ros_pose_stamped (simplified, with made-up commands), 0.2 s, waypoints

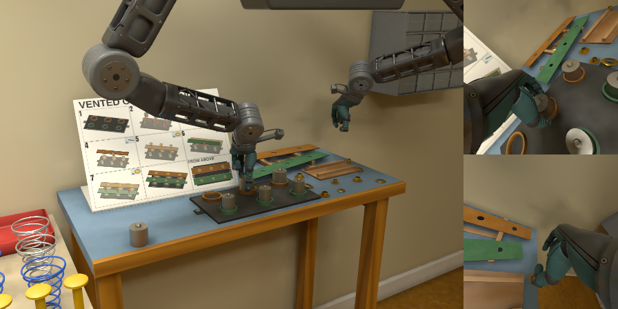R 357 -315 111, 0 -1 -100, 98 -21 1, 21, tips 16 22 106, 17 72 107, 6 43 74, -10 40 66. L 206 74 41, 0 -1 -100, -98 22 0, 52, tips 15 -13 124, 23 -81 125, 6 -80 125, -10 -40 62. Base. Camera -888 511 500, 89 -32 -31, -34 -94 0
right_pose: {position: {x: 0.3569, y: -0.3149, z: 0.1113}, orientation: {x: 0.779, y: 0.627, z: -0.001, w: 0.005}}
right_gripper: {position: 0.0209}
right_thumb: {thumb_x: 0.0164, thumb_y: 0.0217, thumb_z: 0.1062}
right_index: {index_x: 0.0167, index_y: 0.0719, index_z: 0.1073}
right_middle: {middle_x: 0.0063, middle_y: 0.0433, middle_z: 0.0741}
right_ring: {ring_x: -0.0102, ring_y: 0.0403, ring_z: 0.0662}
left_pose: {position: {x: 0.2055, y: 0.0740, z: 0.0408}, orientation: {x: 0.626, y: -0.780, z: 0.004, w: 0.004}}
left_gripper: {position: 0.0522}
left_thumb: {thumb_x: 0.0146, thumb_y: -0.0132, thumb_z: 0.1243}
left_index: {index_x: 0.0234, index_y: -0.0808, index_z: 0.1255}
left_middle: {middle_x: 0.0061, middle_y: -0.0799, middle_z: 0.1251}
left_ring: {ring_x: -0.0099, ring_y: -0.0400, ring_z: 0.0616}
base: {forward: 0.0000, left: 0.0000, turn_left: 0.000}

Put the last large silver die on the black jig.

right_pose: {position: {x: 0.3570, y: -0.3146, z: 0.1115}, orientation: {x: 0.779, y: 0.628, z: -0.001, w: 0.005}}
right_gripper: {position: 0.0211}
right_thumb: {thumb_x: 0.0164, thumb_y: 0.0217, thumb_z: 0.1066}
right_index: {index_x: 0.0165, index_y: 0.0719, index_z: 0.1073}
right_middle: {middle_x: 0.0063, middle_y: 0.0433, middle_z: 0.0742}
right_ring: {ring_x: -0.0102, ring_y: 0.0403, ring_z: 0.0663}
left_pose: {position: {x: 0.2055, y: 0.0740, z: 0.0498}, orientation: {x: 0.626, y: -0.780, z: 0.002, w: 0.002}}
left_gripper: {position: 0.0518}
left_thumb: {thumb_x: 0.0146, thumb_y: -0.0142, thumb_z: 0.1243}
left_index: {index_x: 0.0233, index_y: -0.0799, index_z: 0.1255}
left_middle: {middle_x: 0.0064, middle_y: -0.0799, middle_z: 0.1250}
left_ring: {ring_x: -0.0099, ring_y: -0.0400, ring_z: 0.0656}
